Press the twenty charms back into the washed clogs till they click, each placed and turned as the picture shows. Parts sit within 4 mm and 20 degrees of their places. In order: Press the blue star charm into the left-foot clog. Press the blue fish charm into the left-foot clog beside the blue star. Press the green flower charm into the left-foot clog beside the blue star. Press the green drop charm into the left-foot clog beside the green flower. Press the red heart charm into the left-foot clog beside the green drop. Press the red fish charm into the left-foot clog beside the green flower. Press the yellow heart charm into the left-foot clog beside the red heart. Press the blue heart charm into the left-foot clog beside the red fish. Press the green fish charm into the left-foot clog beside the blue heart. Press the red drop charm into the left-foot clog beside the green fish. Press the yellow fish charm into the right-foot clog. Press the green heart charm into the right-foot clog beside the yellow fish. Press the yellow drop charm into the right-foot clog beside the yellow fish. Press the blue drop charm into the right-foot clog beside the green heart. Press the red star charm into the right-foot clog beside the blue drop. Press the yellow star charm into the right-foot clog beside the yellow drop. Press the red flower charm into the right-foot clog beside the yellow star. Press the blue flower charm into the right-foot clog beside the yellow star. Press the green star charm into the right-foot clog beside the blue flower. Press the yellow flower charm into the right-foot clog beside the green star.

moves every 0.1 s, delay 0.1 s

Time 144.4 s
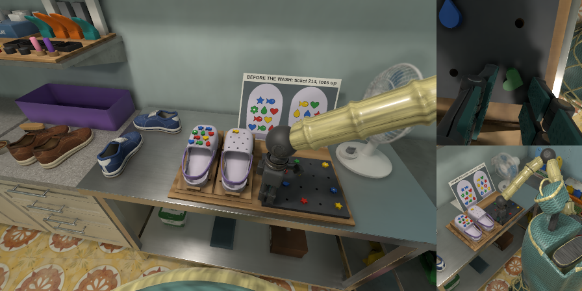C543 R542641346500600500464500407035e624510297

hold
hold
hold
hold
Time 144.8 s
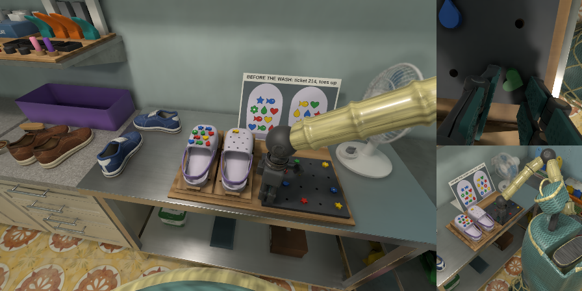C543 R542641346500600500464500407019e624511297

R500497500500500500494
R500487500
R500475500500499500500
R499463501500498500500e506486484
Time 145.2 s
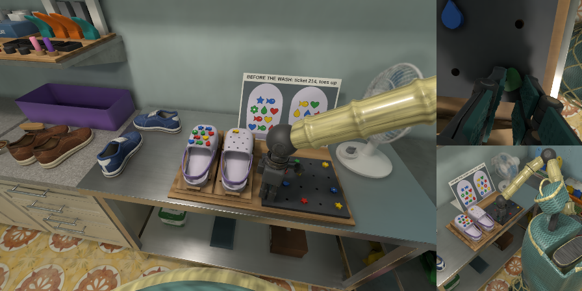C543 R542639346500600500464500407019e625510296

R498454504500497500500e506485482
R496449511500497499500e502485484
R492448519500496499500e497487490
R486454531499496500500
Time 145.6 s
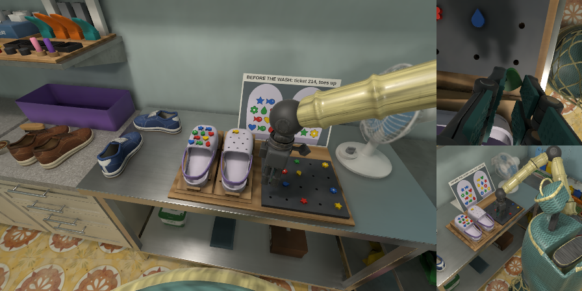C543 R542620348500600501467501406019e627503288

R482463542499496500500
R480477550500496500500
R478488554501496500500e473511531
R476496556501496500500e471518536
